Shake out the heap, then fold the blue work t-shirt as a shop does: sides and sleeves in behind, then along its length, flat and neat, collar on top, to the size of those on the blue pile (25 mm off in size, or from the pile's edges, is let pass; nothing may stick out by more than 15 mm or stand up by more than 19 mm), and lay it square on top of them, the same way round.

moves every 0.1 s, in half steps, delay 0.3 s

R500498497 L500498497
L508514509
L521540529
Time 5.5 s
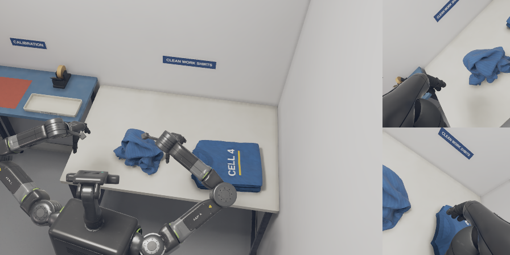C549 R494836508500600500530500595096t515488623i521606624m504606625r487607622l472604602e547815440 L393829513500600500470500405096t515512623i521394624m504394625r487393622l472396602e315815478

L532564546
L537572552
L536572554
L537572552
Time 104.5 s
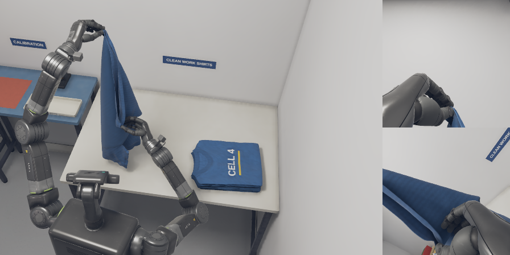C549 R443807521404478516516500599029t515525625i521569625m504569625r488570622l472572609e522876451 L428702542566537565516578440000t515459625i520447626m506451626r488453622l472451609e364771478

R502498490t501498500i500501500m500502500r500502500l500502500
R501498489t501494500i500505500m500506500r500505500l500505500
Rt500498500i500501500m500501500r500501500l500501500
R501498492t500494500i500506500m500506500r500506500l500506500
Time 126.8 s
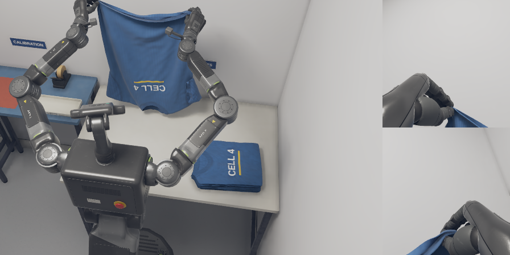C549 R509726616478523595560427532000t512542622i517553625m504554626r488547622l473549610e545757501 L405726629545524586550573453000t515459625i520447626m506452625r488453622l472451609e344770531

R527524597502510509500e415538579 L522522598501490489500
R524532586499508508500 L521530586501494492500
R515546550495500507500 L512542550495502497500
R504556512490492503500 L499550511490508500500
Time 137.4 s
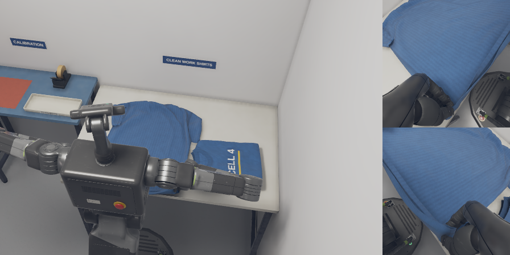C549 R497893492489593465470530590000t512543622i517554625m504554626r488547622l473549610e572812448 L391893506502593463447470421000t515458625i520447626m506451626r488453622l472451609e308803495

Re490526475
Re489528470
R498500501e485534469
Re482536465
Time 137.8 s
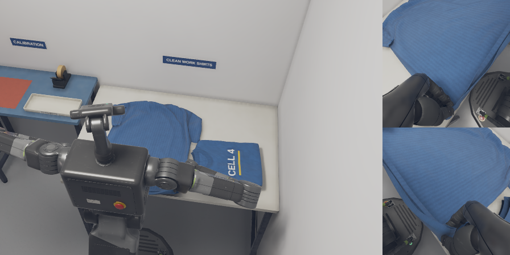C549 R497893492489593465470530590000t512543622i517554625m504554626r488547622l473549610e571817443 L391893506502593463447470421000t515458625i520447626m506451626r488453622l472451609e308803495

Re477542462
R500504497503500500500e476536458 L499506498501500502500
R500514490507502499500 L497516490507498499500
R497526484513502497500 L496526483512496498500
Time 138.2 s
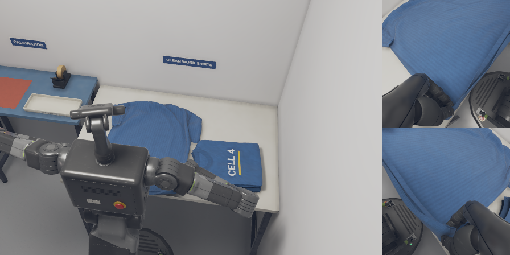C549 R497893492489593465470530590000t512543622i517554625m504554626r488547622l473549610e568822437 L391893506502593463447470421000t515458625i520447626m506451626r488453622l472451609e308803495

R498530481516504497500 L498530478516496497500
R497526484514502499500t506521490i503484493m501492496r500502500l499502500 L499526483514498499500t503471486i499517493m499508496r499498500l499498500
R498514491t504504498i504498498m500504499r499511501l497511502 Lt501491495i501502498m499494499r499492501l498489502
Rt502481502i502516501m500514500r498529502l498523501 L500504500t501516500i502485501m499480502r499475502l498476501
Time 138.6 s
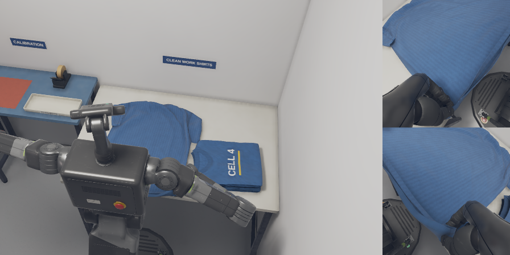C549 R497897490489595470471525592000t512543622i517554625m504554626r488547622l473549610e565827430 L390897504503595468448474418000t515458625i520447626m506451626r488453622l472451609e308805494

Rt501471502i500528500m500520500r499530501l501525500 Lt500527501i503478500m500470500r500473501l500474500
Rt501470502i499525500r501517499l502519499 Lt499531501i501479499m500474500r501481499l501483499
Rt500485501i500512499m500513500r502507498 Lt499518499i501486498m500487498l501491499
Rr501503498l501506499 Lt500506499r501494499l502494499
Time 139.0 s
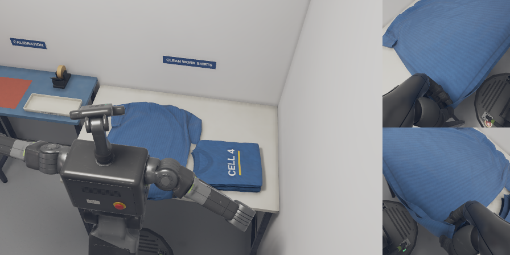C549 R496900489489596475472521594012t515535623i521561626m504563625r486566624l470565611e564827426 L390900503504596473449479417008t516463624i520439627m504439626r486437623l470434611e308808493

Li500498500
Rt500501500 Lr500497500
hold
R504492502496500498500t500500499m500501500r500501500l500502500 L498494504497500503500t500501500i500499500m500499500r500499500l500499500
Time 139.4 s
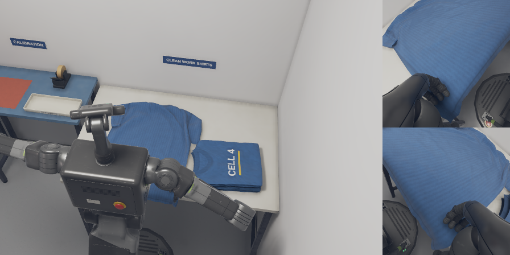C549 R496900489489596475472521594051t515513625i521580625m504579626r488579622l472580610e564827426 L390900503504596473449479417050t515486624i521421625m504421625r488422622l472419610e308808493

R508480504489496496500t500499500 L494480505491504505500
R514466504482492494500i500501500m500501500r500501500 L488466507483508508500i500498500m500498500r500498500l500499500
R517460505478490495500t500499500r500501500 L485460507480510511500t500501500i500499500
R517460505478492495500t500499500i500502500m500502500r500502500l500501500 L485460507479508512500t500502500i500499500r500498500l500498500
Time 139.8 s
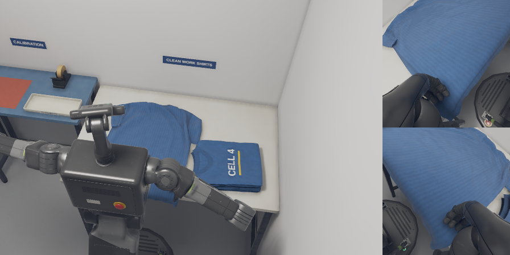C549 R497899489490596474472523593051t515514624i521580625m504580626r487580621l473582609e564827426 L390899503503596472449478417051t515486624i521420625m504420625r488420622l473418609e308808493

R515460503478492495500t500499500 L487460506479508512500i500499500
R514458514483492495500t500498500i500502500l500502500 L491458518486508509500m500499500
R513454538497496500500l500501500 L497452541498504501500i500499500r500499500
R512450562510500502500m500501500r500501500l500501500 L504450562508500494500t500501500i500498500m500498500r500499500l500499500
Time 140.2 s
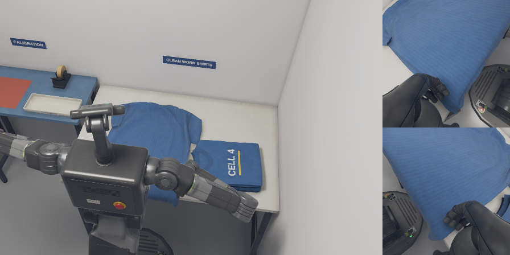C549 R500892489495592461468536588053t515513624i521581625m504581626r487582621l473584609e567824433 L387892503495592461446464424054t515488624i521419625m504419625r488418622l473416609e307802493

R512448572517504505500t500499500 L508448573512496493500
R512446575517504505500t500499500i500501500m500502500r500502500l500501500 L509448575514496491500t500502500r500499500l500499500
R511448574515504506500m500501500e498510523 L509448575514498491500t500501500r500499500
R509448575515502506500t500498500i500502500m500501500l500501500 L506448575515498490500t500501500i500499500m500499501r500498500l500499500
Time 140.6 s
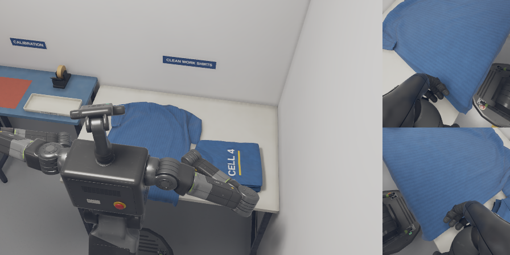C549 R502883496496592460466536587056t515511624i521582625m504582625r487583621l472585609e568823439 L387883511494592460445464425056t515489624i521417625m504417625r488417622l473415609e306798493

R509448575517502505500m500501500 L506448575515496490500t500501500e500482503
R509444575517502505500t500499500i500501500 L508444573514496491500
R510438572514504504500 L508438573512498493500
R511432574512502506500 L509430575512498493500
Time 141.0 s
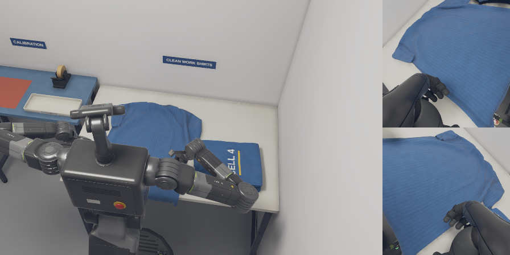C549 R504874509493595468467528590058t515510624i521583625m504584625r487584621l472586609e568824443 L388874524499595468444473422058t515490624i521417625m504416625r488416622l473414609e306796493

R511430574511502504500 L508430573511498494500
R509428575514502504500 L509428575511498494500
R510428572513502503500 L510430572509498492500
R510428572513502503500 L510428572511498491500
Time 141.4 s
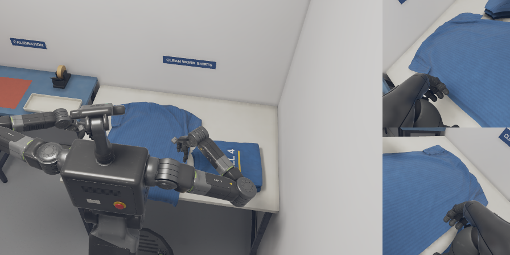C549 R506863523489597478468518593060t515509624i521584625m504584625r487584621l472587609e567826451 L390863538504597476444483419059t515491624i521416625m504416626r488415622l472413609e307792494

R510428572511502504500 L508428571512498493500
R510428572512504506500 L508426573511498494500e513478526
R510428572514502504500e480500565 L508428573511496494500e517474530
R510428572514502504500e478500564 L510428572511496494500
